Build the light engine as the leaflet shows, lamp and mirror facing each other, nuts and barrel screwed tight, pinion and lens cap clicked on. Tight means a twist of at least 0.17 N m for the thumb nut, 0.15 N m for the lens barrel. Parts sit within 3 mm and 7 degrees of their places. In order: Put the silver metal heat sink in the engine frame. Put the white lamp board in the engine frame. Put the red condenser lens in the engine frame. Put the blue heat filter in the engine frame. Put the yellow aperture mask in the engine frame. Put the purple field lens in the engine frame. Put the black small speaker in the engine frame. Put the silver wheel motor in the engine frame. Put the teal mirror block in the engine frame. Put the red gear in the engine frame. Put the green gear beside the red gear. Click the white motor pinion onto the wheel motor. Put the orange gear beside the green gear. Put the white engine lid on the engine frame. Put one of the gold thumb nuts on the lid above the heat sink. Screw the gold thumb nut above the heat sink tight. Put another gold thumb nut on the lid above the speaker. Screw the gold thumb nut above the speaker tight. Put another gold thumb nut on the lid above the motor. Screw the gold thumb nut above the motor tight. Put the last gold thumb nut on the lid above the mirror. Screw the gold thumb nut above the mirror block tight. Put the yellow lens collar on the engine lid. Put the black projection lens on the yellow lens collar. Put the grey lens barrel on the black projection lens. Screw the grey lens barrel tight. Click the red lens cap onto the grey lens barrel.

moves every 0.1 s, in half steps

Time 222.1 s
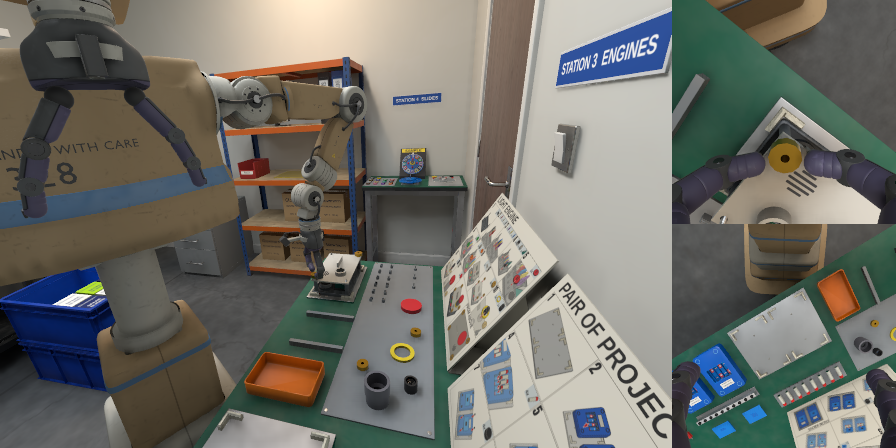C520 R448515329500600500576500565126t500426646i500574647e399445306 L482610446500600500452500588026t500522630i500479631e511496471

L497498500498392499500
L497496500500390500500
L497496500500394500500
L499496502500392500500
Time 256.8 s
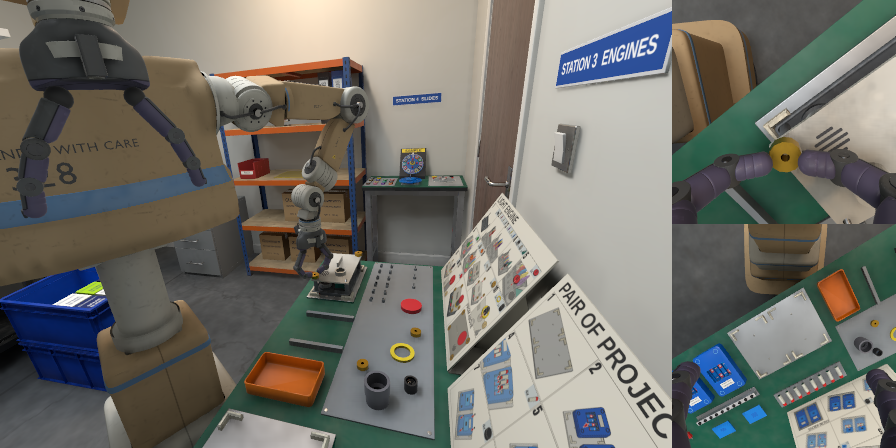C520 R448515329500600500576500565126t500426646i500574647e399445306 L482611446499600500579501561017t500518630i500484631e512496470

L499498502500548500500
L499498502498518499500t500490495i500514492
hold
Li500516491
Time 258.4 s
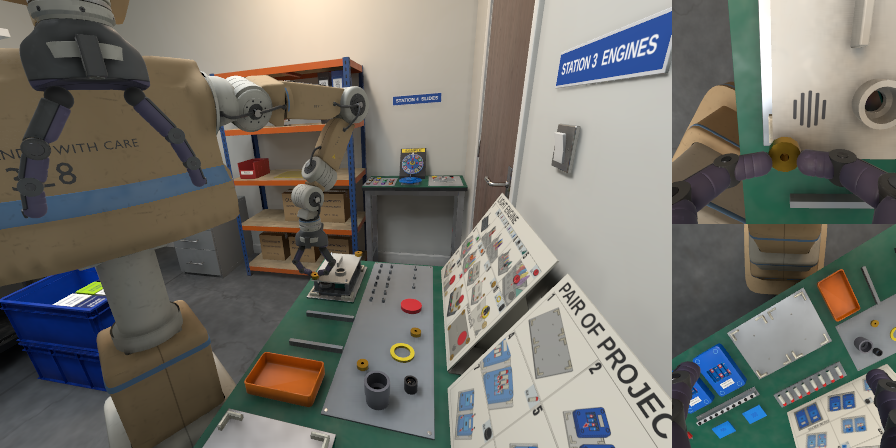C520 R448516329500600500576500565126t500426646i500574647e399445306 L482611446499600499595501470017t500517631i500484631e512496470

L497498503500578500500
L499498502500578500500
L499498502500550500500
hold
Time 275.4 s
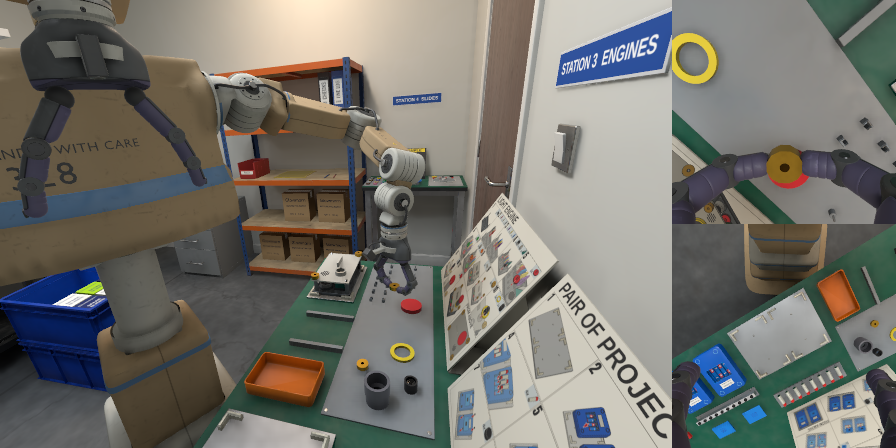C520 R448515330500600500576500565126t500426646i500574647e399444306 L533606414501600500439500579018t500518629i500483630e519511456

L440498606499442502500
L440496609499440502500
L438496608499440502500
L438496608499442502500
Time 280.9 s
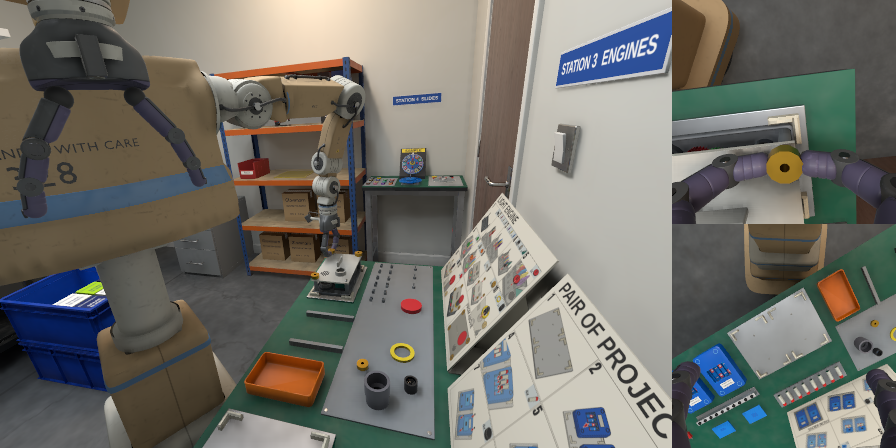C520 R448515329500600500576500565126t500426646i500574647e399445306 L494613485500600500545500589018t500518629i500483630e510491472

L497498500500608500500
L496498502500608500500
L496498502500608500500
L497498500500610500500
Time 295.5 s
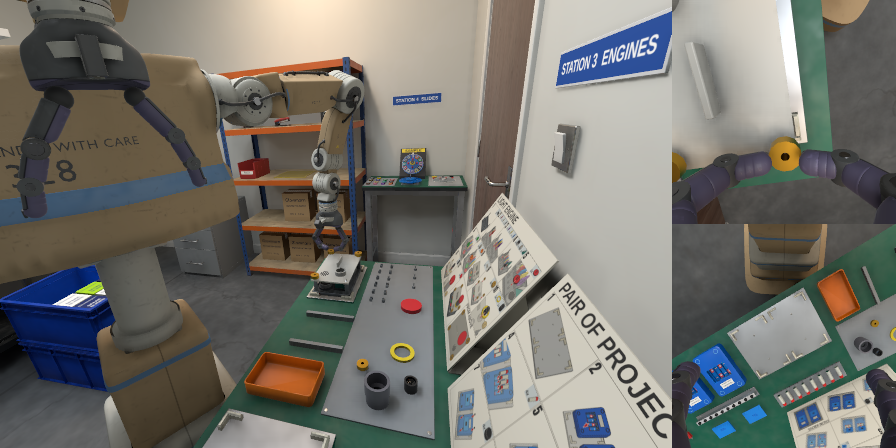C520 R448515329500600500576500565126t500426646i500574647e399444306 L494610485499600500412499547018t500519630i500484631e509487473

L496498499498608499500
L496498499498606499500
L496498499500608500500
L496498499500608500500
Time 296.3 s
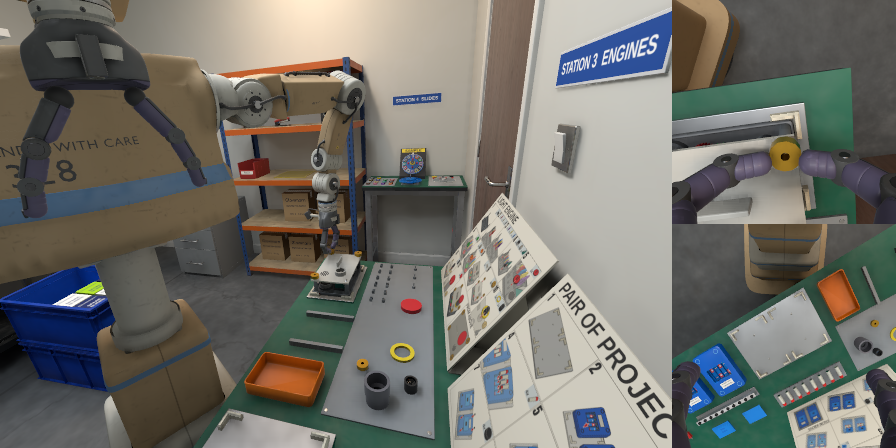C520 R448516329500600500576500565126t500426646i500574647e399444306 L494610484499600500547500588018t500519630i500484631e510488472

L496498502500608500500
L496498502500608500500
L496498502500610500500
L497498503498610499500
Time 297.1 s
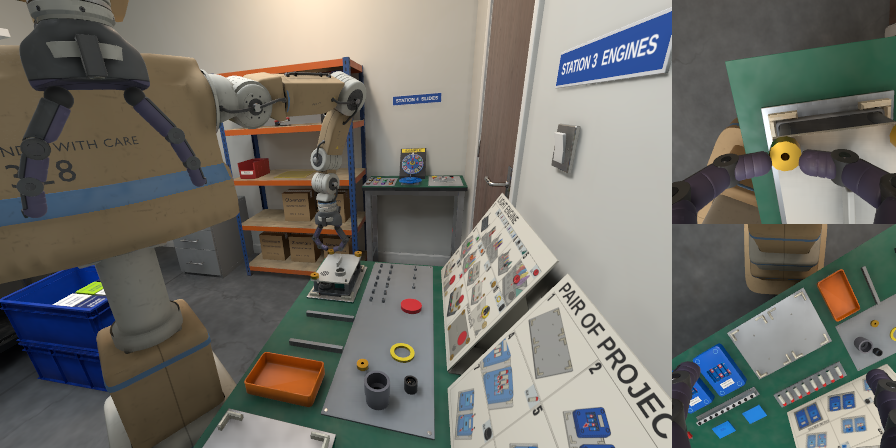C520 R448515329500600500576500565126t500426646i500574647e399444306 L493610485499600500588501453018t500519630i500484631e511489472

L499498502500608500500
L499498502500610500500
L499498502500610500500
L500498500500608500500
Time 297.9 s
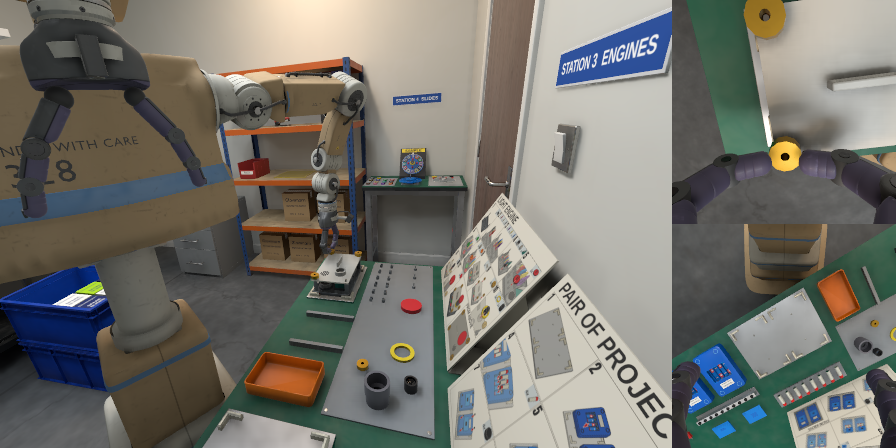C520 R448516329500600500576500565126t500426646i500574647e399444306 L494610485500600500455500411018t500519630i500484631e511489471

L498498499500524500500
hold
hold
L497498500500498500500t500494497i500511494
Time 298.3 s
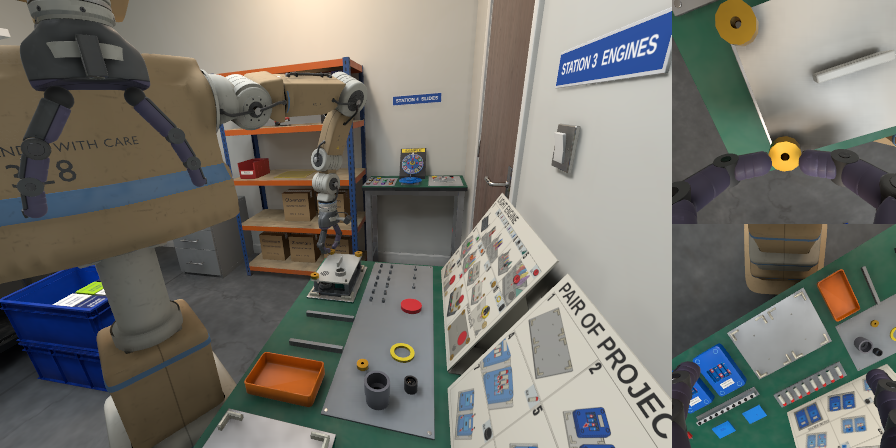C520 R448516329500600500576500565126t500426646i500574647e399444306 L494610485500600500446500416018t500518630i500484631e511489471

L497498500500490500500t500498499i500504498
L496498499500456500500t500501500i500499500
L496498499500418500500t500503500i500497500
L494498500500396500500t500505500i500496500
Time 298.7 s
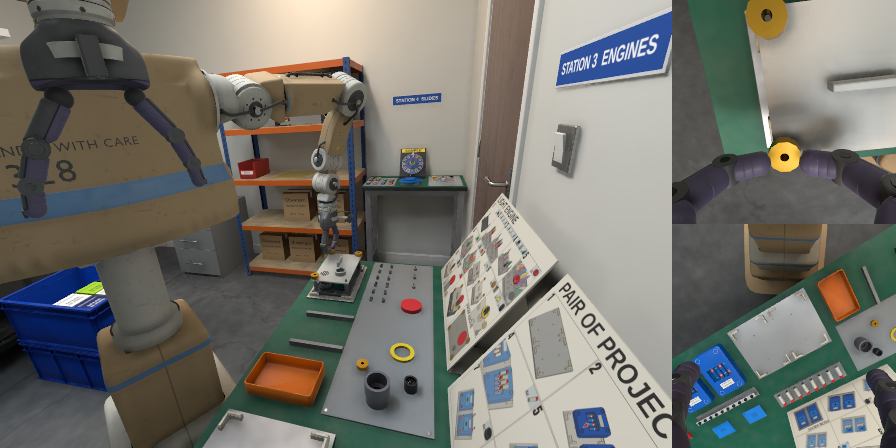C520 R448516329500600500576500565126t500426646i500574647e399444306 L494611485499600500473500404020t500520630i500483631e511489471

L496498502500392500500t500503500i500495500
L497498500500392500500i500497500
L497496500501392498500t500499500e493496505
L497496500501392498500i500500499
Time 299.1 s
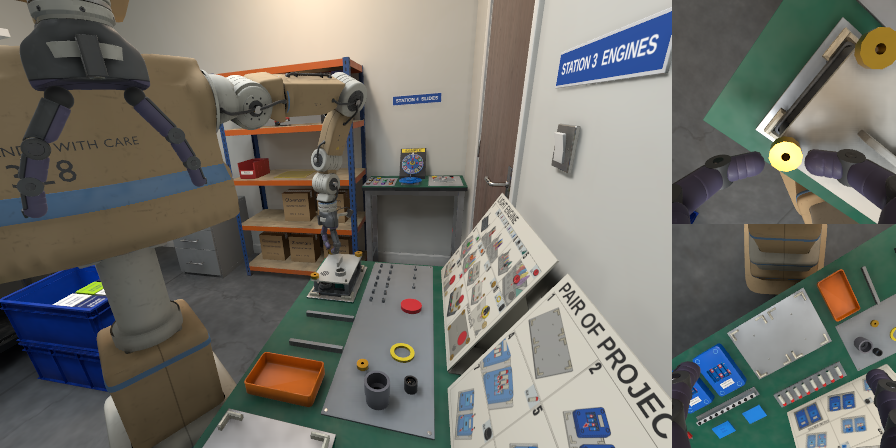C520 R448515329500600500576500565126t500426646i500574647e399444306 L493611485499600500549501413027t500522630i500479632e511489472

L496498499500390500500
L496496499500394500500
L497498497500392500500
L498496499500390500500
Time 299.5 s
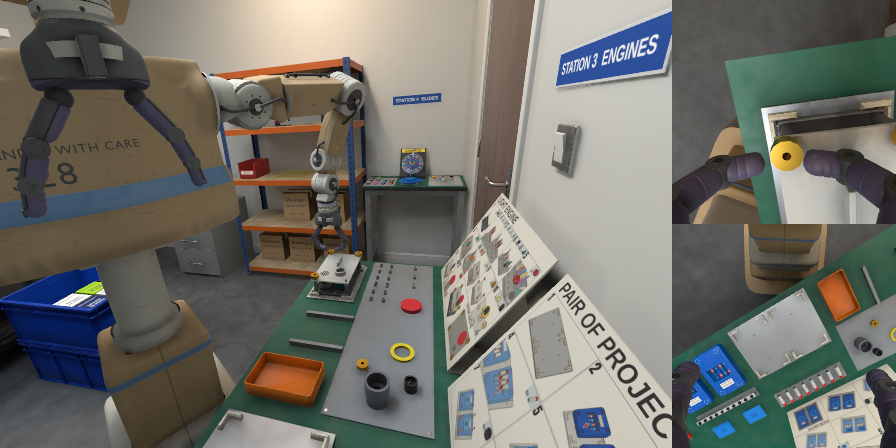C520 R448515329500600500576500565126t500426646i500574647e398445306 L493611485500600500596500472026t500522630i500479631e510489472

L497496500500390500500
L497498500500392500500
L498498499500392500500
L498498499500392500500
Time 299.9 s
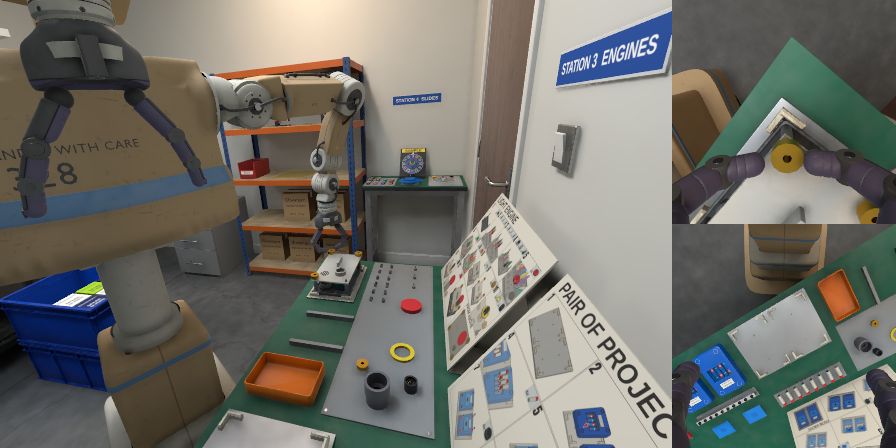C520 R448516329500600500576500565126t500426646i500574647e398445306 L493611485500600500587500549026t500522630i500479631e510489472

L497496500500394500500
L497496500500392500500
L498496499500392500500
L498498499502392501500
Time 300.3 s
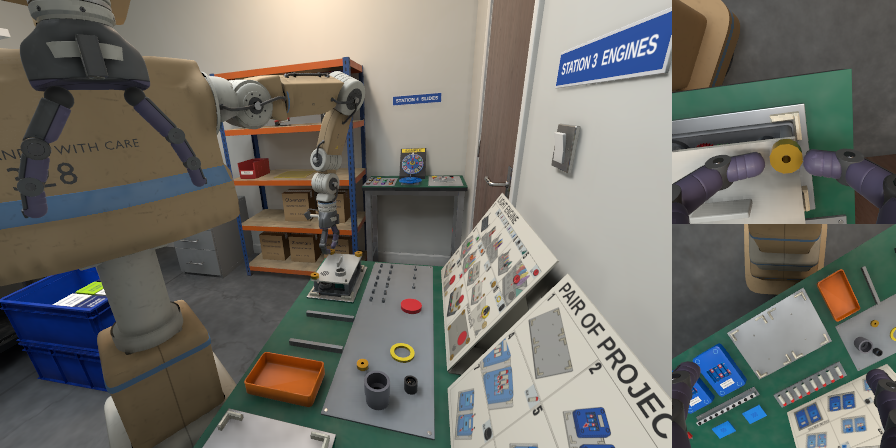C520 R448515329500600500576500565126t500426646i500574647e398445306 L493610484500600500528500596026t500522630i500479631e510488472

L500498500502390501500
L499498502500390500500
L499498502501392498500
L497498500501394498500
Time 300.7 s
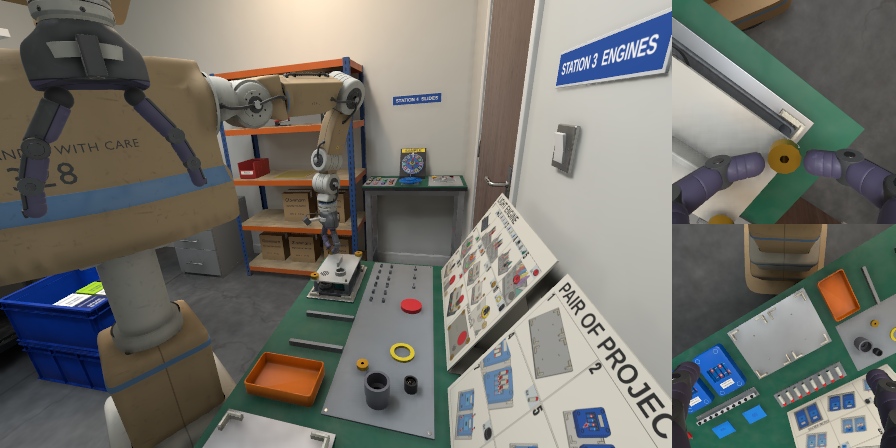C520 R448515329500600500576500565126t500426646i500574647e398445306 L494611485499600500452499588026t500522630i500479631e510488473

L497496500500392500500
L497496500500390500500
L499498502500392500500
L499498502500392500500
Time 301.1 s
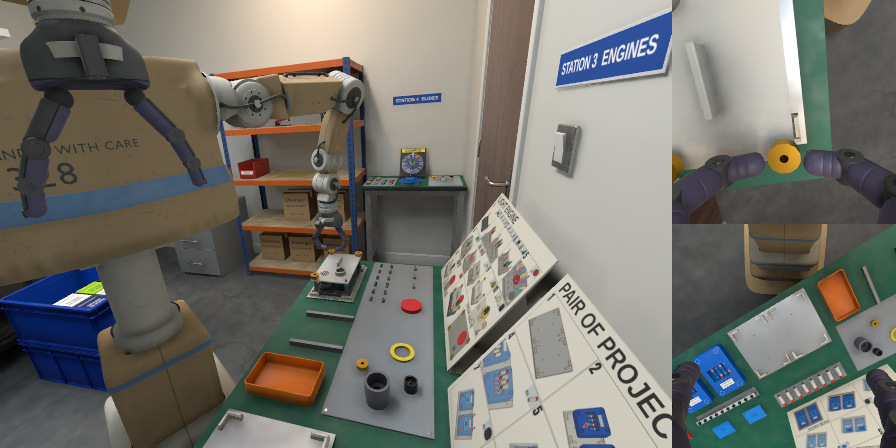C520 R448515329500600500576500565126t500426646i500574647e398445306 L494611485499600500404499527026t500522630i500479631e509488473

L497496500501394498500
L496496502501390498500
L496498502501398498500
L497498500498438499500e496498505
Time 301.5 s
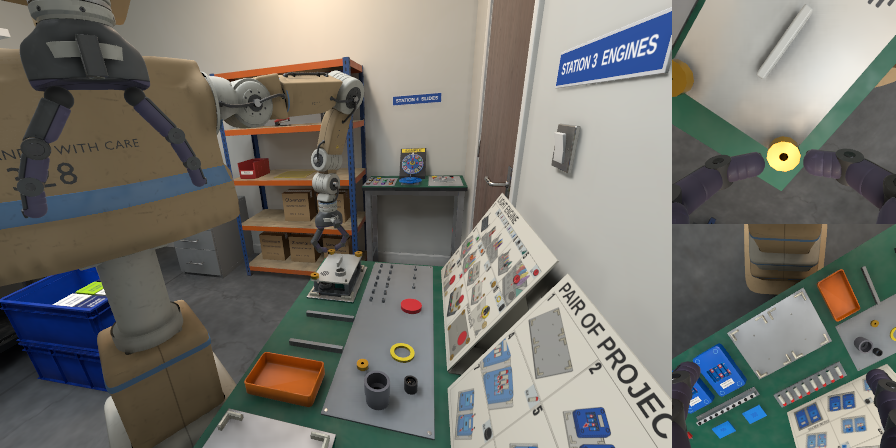C520 R448515329500600500576500565126t500426646i500574647e398445306 L494611485499600501408500461026t500522630i500479631e509488473

L497498500498474499500
hold
hold
L498496499500502500500t500495500i500505500
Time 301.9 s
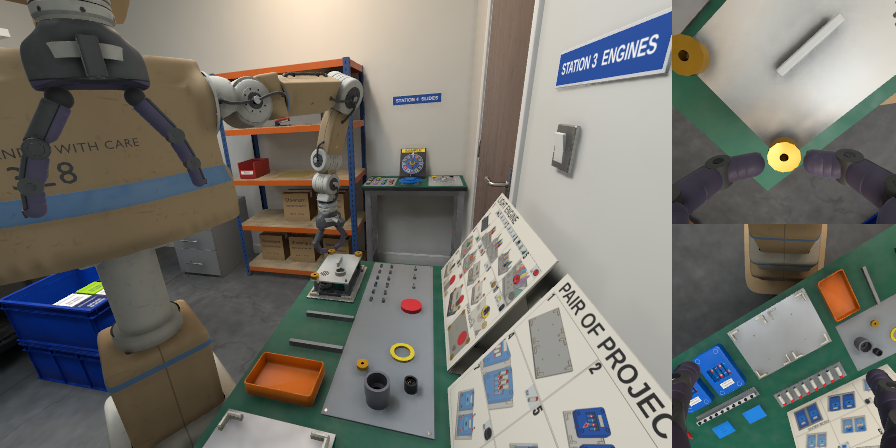C520 R448516329500600500576500565126t500426646i500574647e398444306 L494611485500600500417500444026t500522630i500479631e509488474

L500496500500504500500
Li500505500
L499498502500510500500t500502500i500505500
L497498500500544500500t500500499i500502499
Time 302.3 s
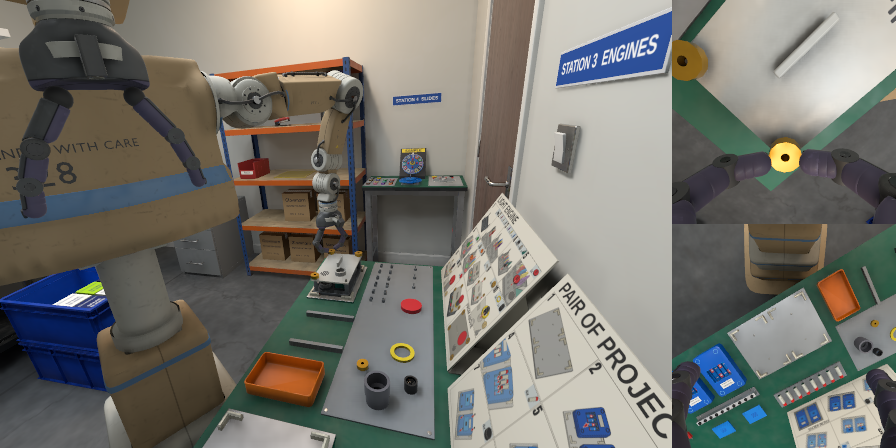C520 R448516329500600500576500565126t500426646i500574647e399444306 L494611485500600500413500450019t500519631i500484631e509487474

L497498500500580500500t500497497i500506497
L497498497500600500500t500493496i500510494
L497496497500606500500t500493496i500512493
L497496497500608500500t500492497i500512494
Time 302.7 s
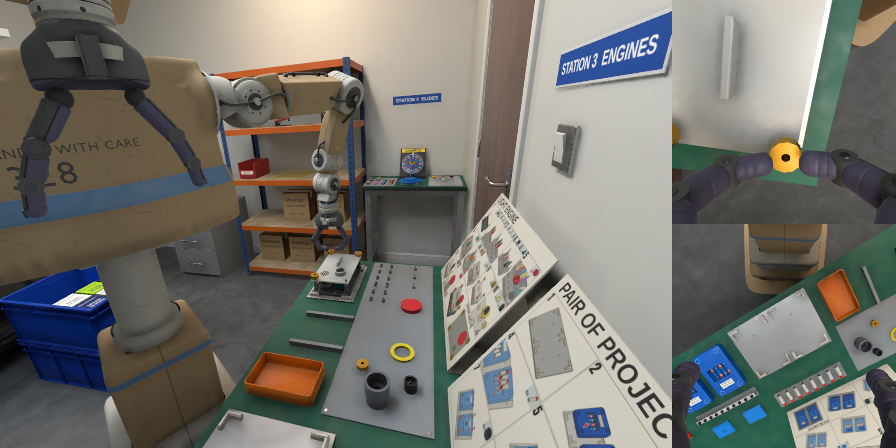C520 R448515329500600500576500565126t500426646i500574647e398444306 L494611485499600500402499520017t500518630i500485630e509488473

L497496497498610499500
L496496499498608499500
L496496499500608500500t500492496i500513493
L496498499500606500500
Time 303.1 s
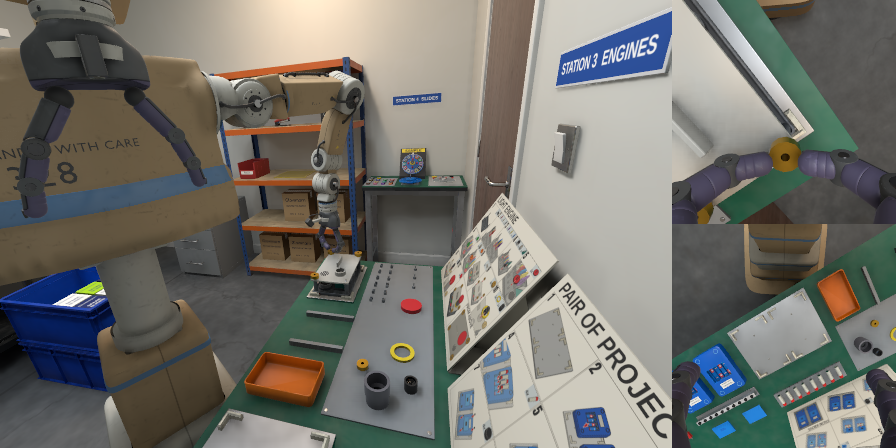C520 R448515329500600500576500565126t500426646i500574647e398444306 L494611484499600500444500583017t500518630i500484631e509488473

L497498500500606500500
L497496500498608499500
L497498500498610499500
L497498500501608498500
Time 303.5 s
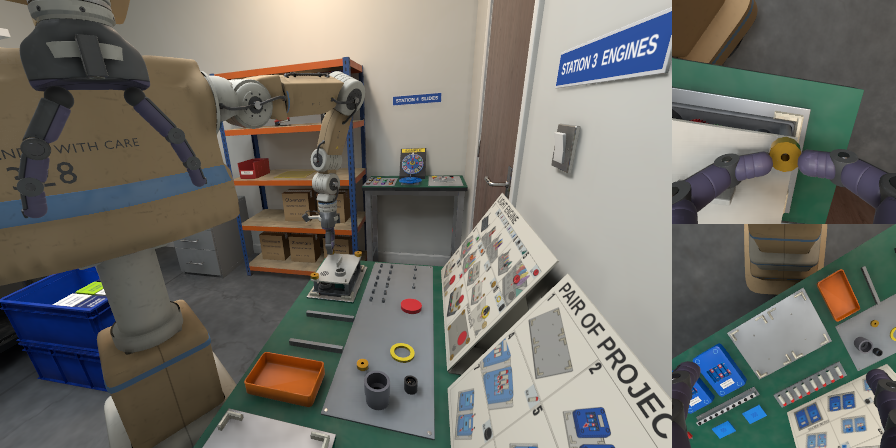C520 R448515329500600500576500565126t500426646i500574647e399444306 L494611484500600499519501598017t500518630i500484631e510488472

L497496500501610498500
L496496502500606500500
L496498502500610500500
L496496502500610500500
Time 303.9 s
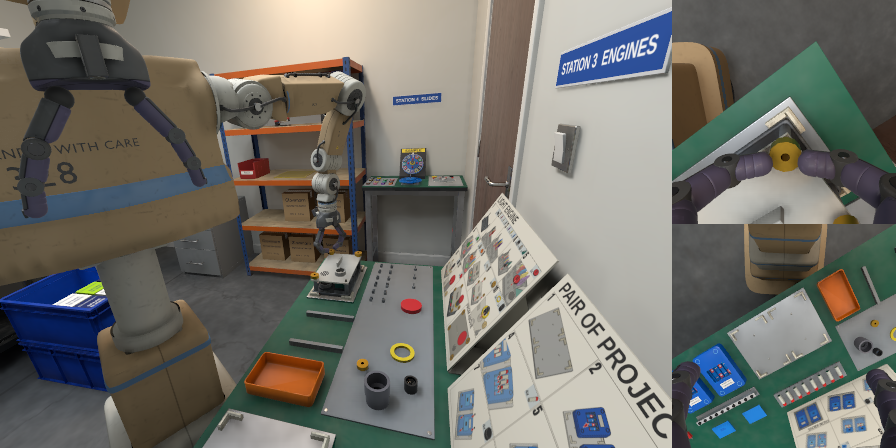C520 R448516329500600500576500565126t500426646i500574647e399444306 L493611484500600500582500557017t500518630i500484631e510489472

L496496502500608500500
L497498503500610500500
L499496502498608499500
L499496502498608499500
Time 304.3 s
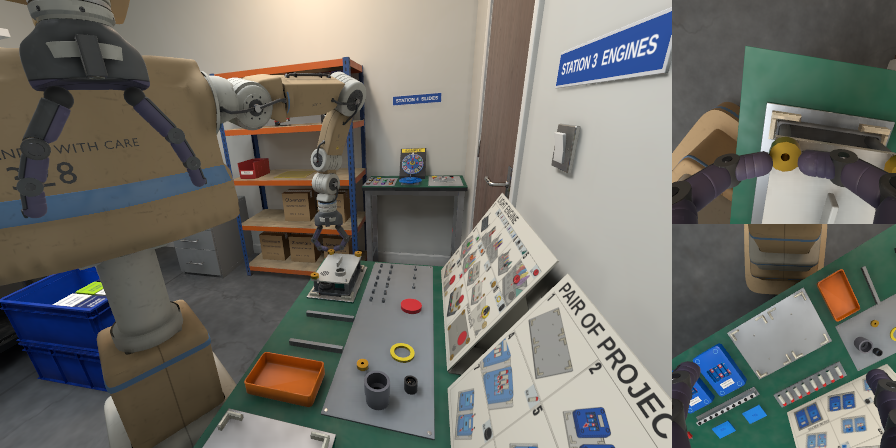C520 R448515329500600500576500565126t500426646i500574647e398444306 L493611485499600500598501482017t500518630i500484631e510489472

L499496502500608500500
L499496502500608500500
L499496502500608500500
L499496502498608499500
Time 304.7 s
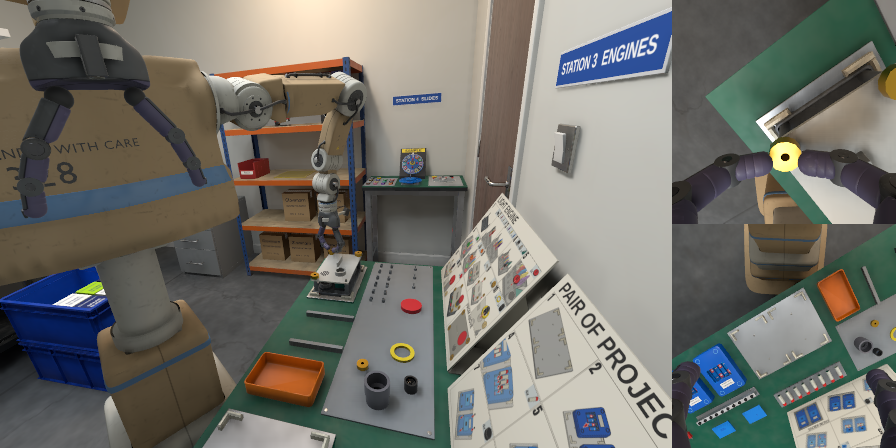C520 R448516329500600500576500565126t500426646i500574647e399444306 L493611485499600500557501418017t500518630i500484631e511489471

L499496502498610499500
L499496502498610499500
L500496500500606500500
L500496500501608498500
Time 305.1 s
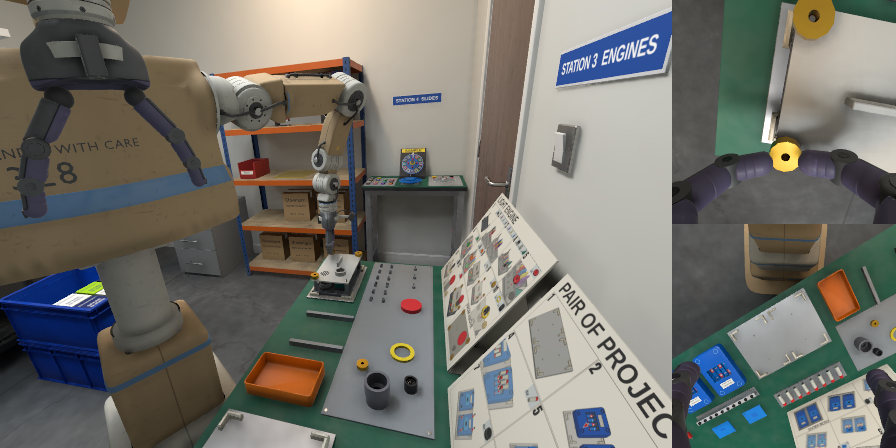C520 R448515329500600500576500565126t500426646i500574647e399444306 L494611485499600500483500401017t500518630i500485631e511489471

L498496499500602500500
L498496499500566500500
L497496500500526500500
hold
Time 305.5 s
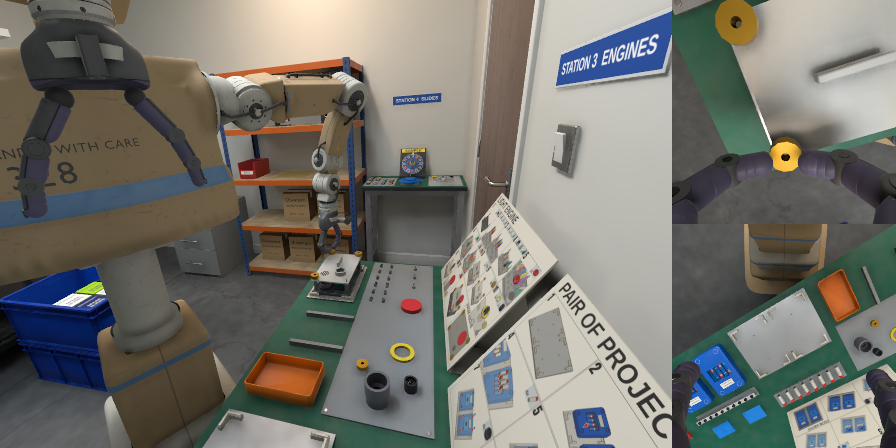C520 R448515329500600500576500565126t500426646i500574647e399444306 L494611485499600501446500416017t500518630i500485631e511489471

hold
L497496500500498500500t500494497i500510494
L497496500498490499500t500498499i500504498
L497496500498456499500t500501500i500499500
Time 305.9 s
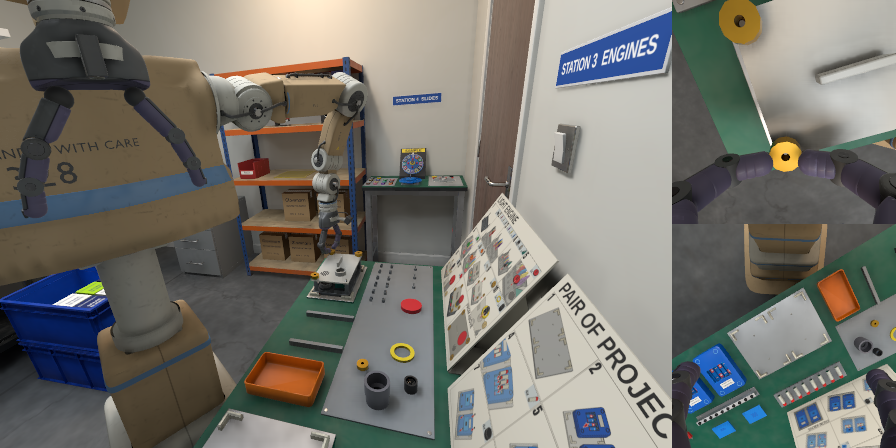C520 R448516329500600500576500565126t500426646i500574647e398444306 L494611485500600500452500413017t500518630i500485631e511489471

Re505500507 L497496500500418500500t500503500i500497500e495496506
L496496499500398500500t500505500i500495500
L496498499500392500500i500494500
L494498500502390501500t500501500i500496500
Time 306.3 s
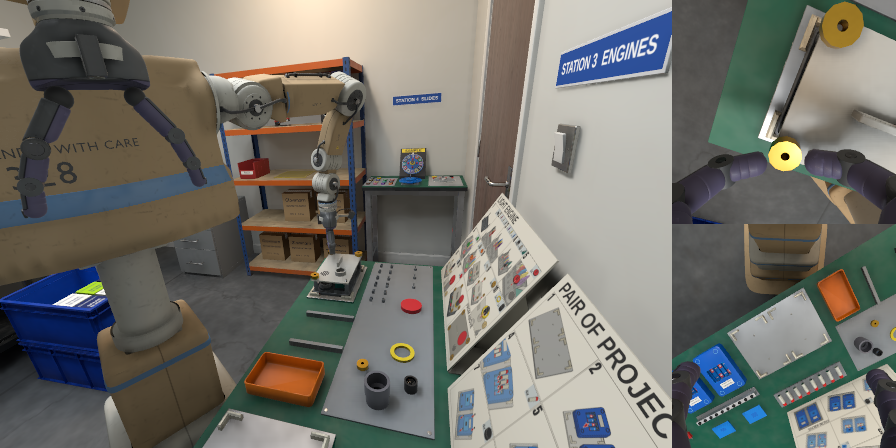C520 R448516329500600500576500565126t500426646i500574647e399444306 L494611485499600500522500402026t500523630i500480631e510489472

L497498500500392500500
L498496499500392500500
L496496499500392500500i500500499
L496496499500392500500
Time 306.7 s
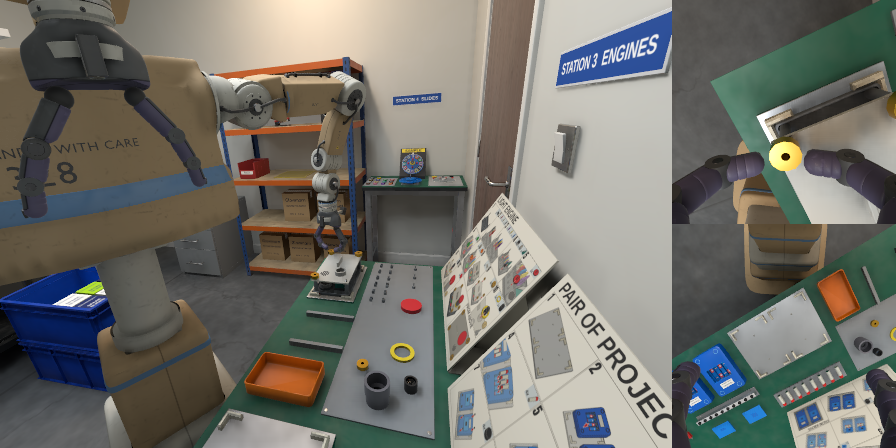C520 R448516329500600500576500565126t500426646i500574647e399444306 L493610485499600500584500446027t500522630i500479631e510489472

L496498499500392500500
L497498500502390501500
L497498500502394501500
L498496499501390498500
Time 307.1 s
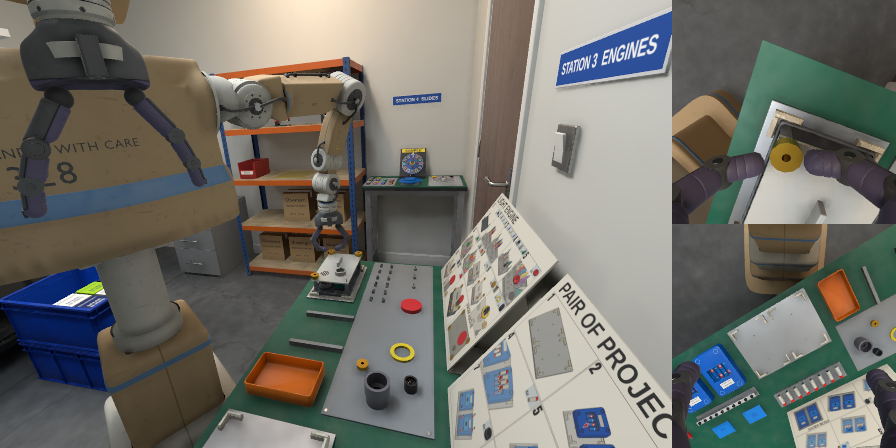C520 R448515329500600500576500565126t500426646i500574647e399444306 L493611485499600500598501521027t500522630i500479630e510489472

L498496499501390498500
L498498499500392500500
L498498499500392500500
L498498499500392500500
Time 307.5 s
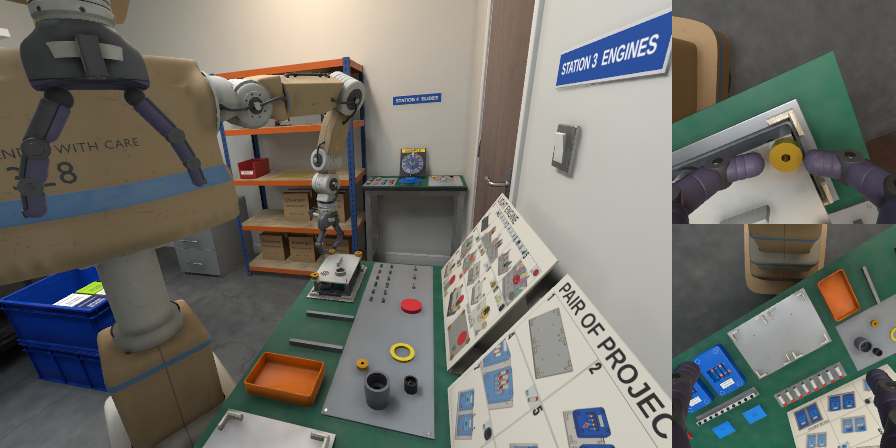C520 R448515329500600500576500565126t500426646i500574647e399444306 L494611484500600500554500584027t500522630i500479630e510488472

L497496500500394500500
L497496500500390500500
L497496500500390500500
L499498502500392500500
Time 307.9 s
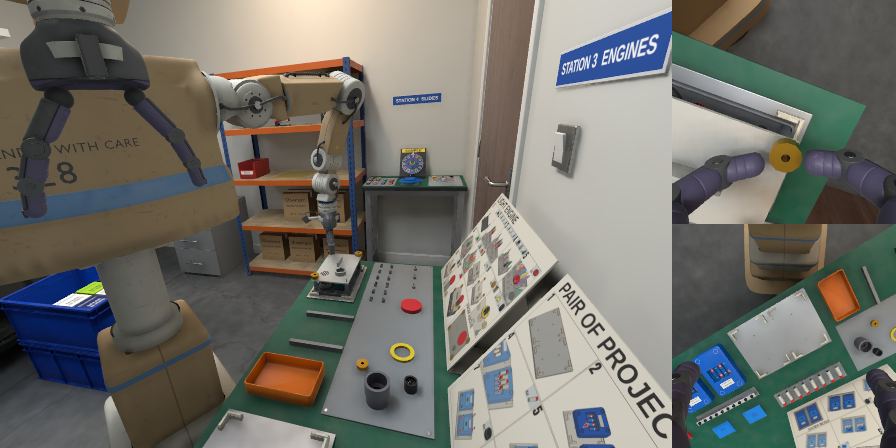C520 R448515329500600500576500565126t500426646i500574647e399444306 L494610485500600500479500598027t500522630i500479630e510488472

L500498500500392500500
L498498499500390500500
L497496500500390500500
L499496502500392500500
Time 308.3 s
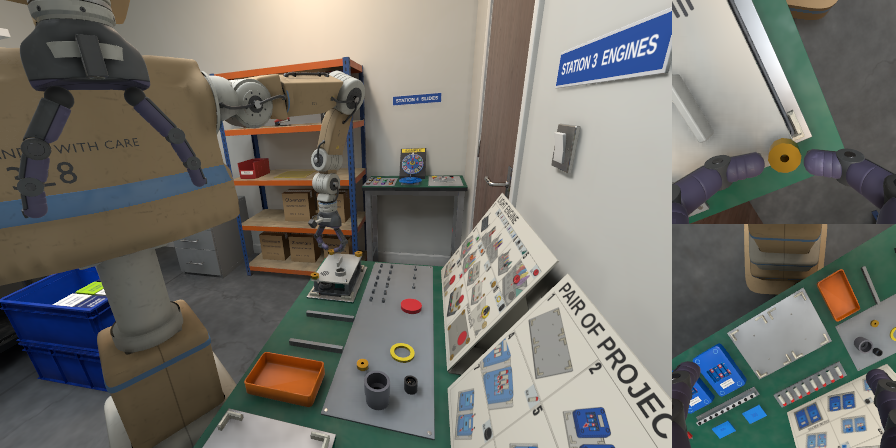C520 R448516329500600500576500565126t500426646i500574647e399444306 L494611485499600500416499555027t500522630i500479630e510488473

L499498502501392498500e494498508
L499498502501390498500
L497498500500390500500
L496498502500392500500
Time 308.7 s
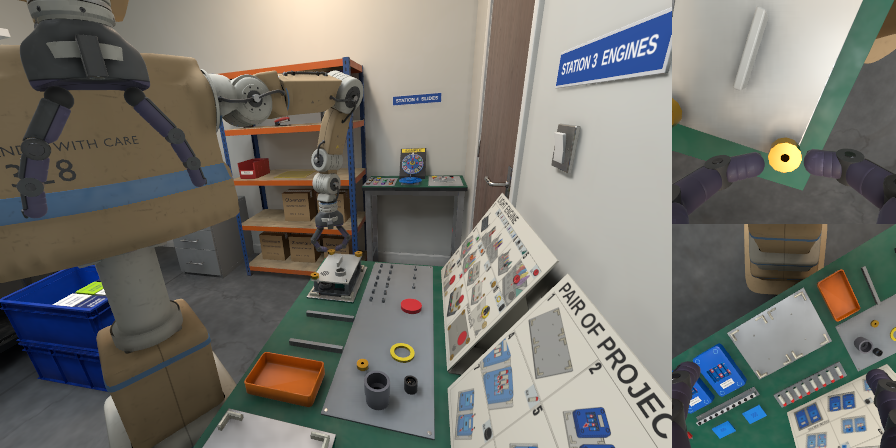C520 R448516329500600500576500565126t500426646i500574647e399444306 L494611485499600500402499479027t500522630i500479630e509487474

L497496500500398500500
L497496500500436500500
hold
hold
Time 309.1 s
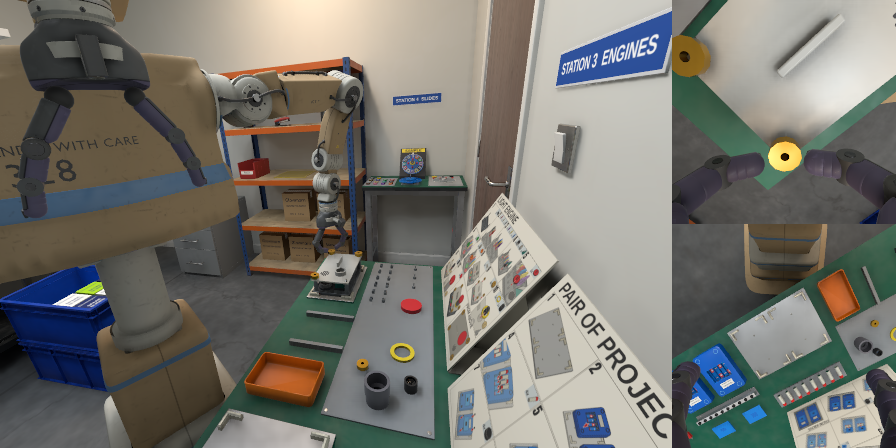C520 R448516329500600500576500565126t500426646i500574647e399444306 L494611485499600500417499444027t500522630i500479630e509487474

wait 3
L498498499
hold
hold
L497498500
hold
Lt500495499i500505500
hold
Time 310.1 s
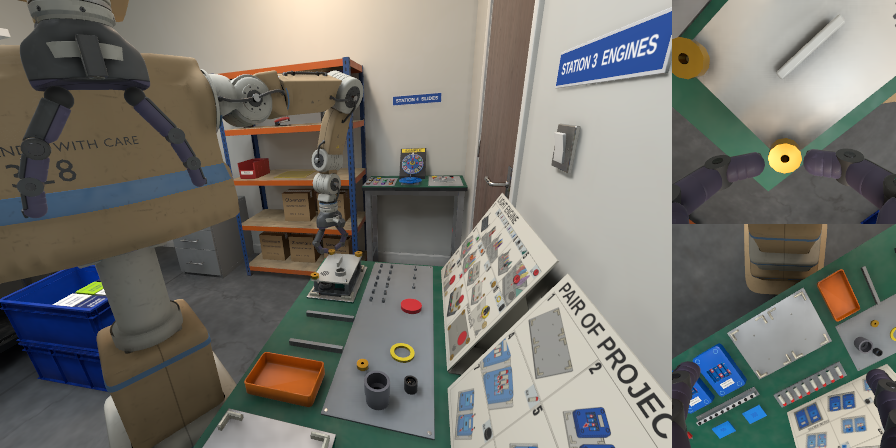C520 R448515329500600500576500565126t500426646i500574647e399444306 L494611485499600500417499445025t500521630i500480630e509487474

Lt500496500
L497496500501502498500t500502500i500505500
L499498502501510498500t500502500i500501500
L497498500500544500500t500498498i500505497
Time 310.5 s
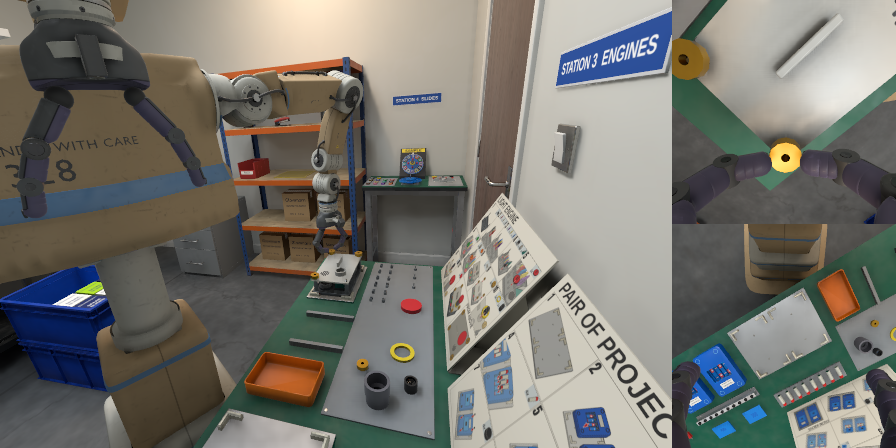C520 R448516329500600500576500565126t500426646i500574647e399444306 L494611485500600501415500447019t500520630i500484631e509487474

L496498499497580500500t500494497i500508495
L497496497497600500500t500491496i500512493
L496496499500606500500i500512494
L496496499501606498500
